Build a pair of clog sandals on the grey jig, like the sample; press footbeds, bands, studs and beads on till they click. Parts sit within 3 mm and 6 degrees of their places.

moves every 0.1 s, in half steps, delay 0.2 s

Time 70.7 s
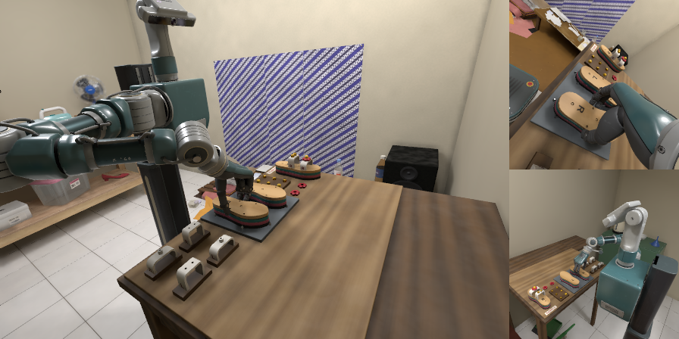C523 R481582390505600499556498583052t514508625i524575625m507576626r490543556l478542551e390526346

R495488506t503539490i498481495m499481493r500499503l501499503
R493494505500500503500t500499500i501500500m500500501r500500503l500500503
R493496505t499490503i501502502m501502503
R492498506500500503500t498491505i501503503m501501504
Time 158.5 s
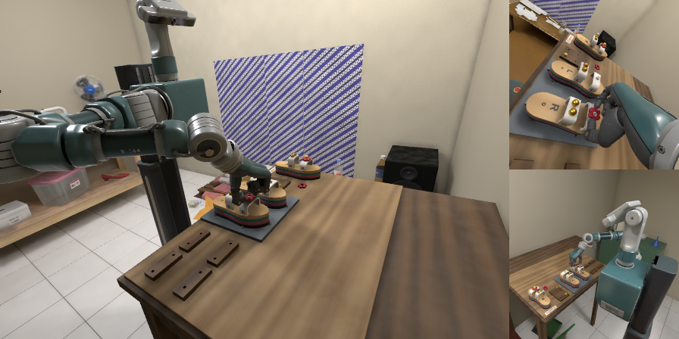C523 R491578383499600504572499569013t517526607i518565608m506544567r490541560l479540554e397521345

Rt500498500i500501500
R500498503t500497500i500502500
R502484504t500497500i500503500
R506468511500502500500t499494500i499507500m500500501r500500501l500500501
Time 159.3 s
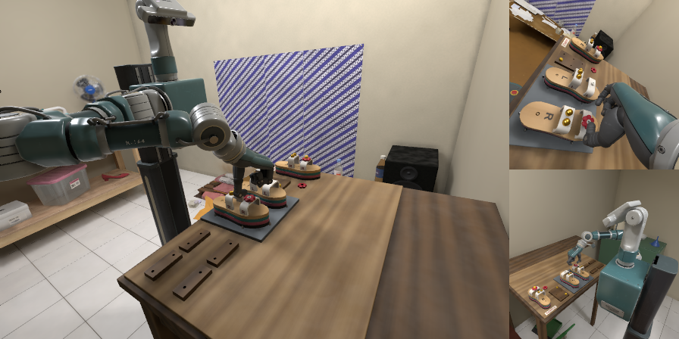C523 R495572387499600503575499566023t516520607i517573608m506543570r490541561l478540556e400520344

R590508606498526496500m500500502r500500502l500500502
R590520606498526496500
R589532604500526494500r500499501
R584544600500526494500r500499501l501499501
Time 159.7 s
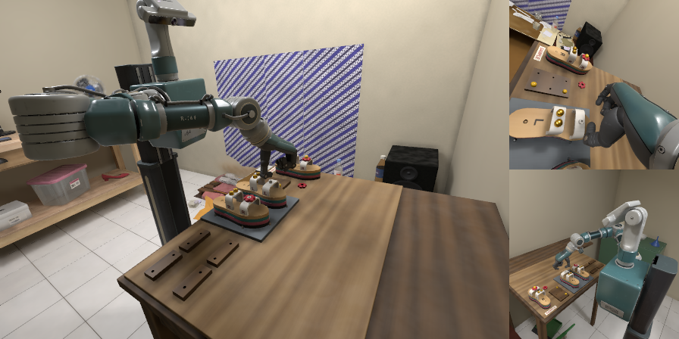C523 R513572407501600502585498552023t516520607i517573608m506543574r490542564l478540558e423514345

R570556584500522497500
R553562563500516497500r500499501e587536542
R531558537500510497500l500500501
R513546518
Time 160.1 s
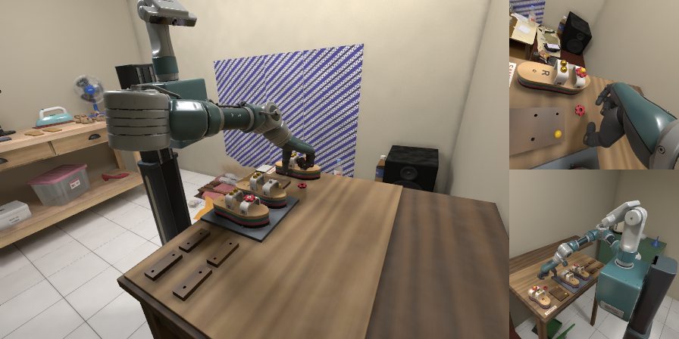C523 R530584427503600501593497537023t516520607i517573608m506543574r490540565l479539559e454518355

R503526506
R500510503499502499500
hold
R499498501500500500500
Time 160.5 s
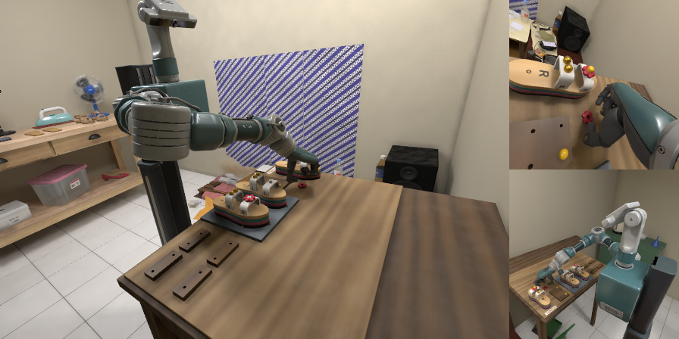C523 R532590429503600501594496535023t516520607i517573608m506543574r490540566l478539560e457522356

R499500501
hold
R499502501500498500500
R497510503500490500500
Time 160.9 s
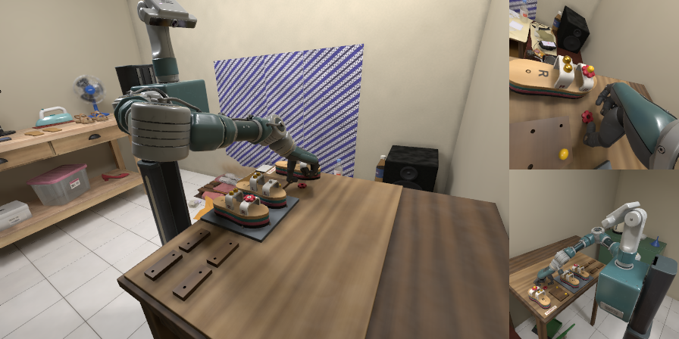C523 R532590429503600501594496535023t516520607i517573608m506543574r490540566l478539560e457523356

R494518503499482499500
R496522502499484499500
R496524502
R497522503
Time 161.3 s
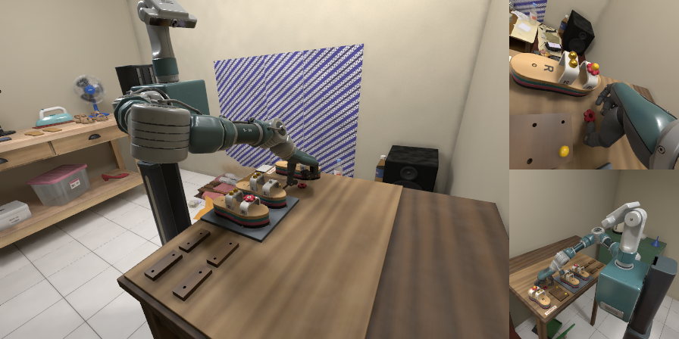C523 R532593429504600501590496543023t516520607i517573608m506543574r490540566l478539560e456524356

R499516504t500503500i500497500
R500510503t501505500i501495500
Ri501495500
Ri500495500
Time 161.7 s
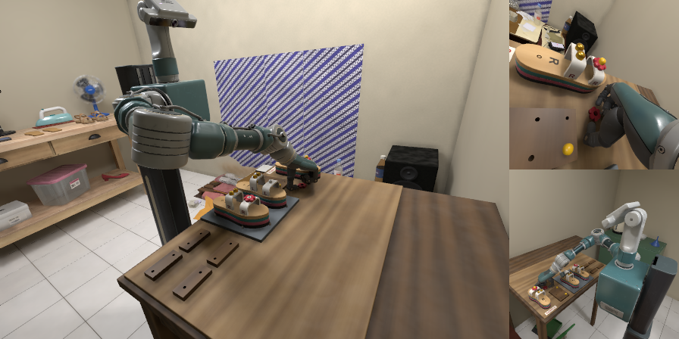C523 R531596429504600501590496544022t516520606i517572608m506543574r490540566l478539560e457526356

Rt501504500i500495500
Rt501504500i501495500
Rt501504500i501495499
R500506503t500500501i500499499
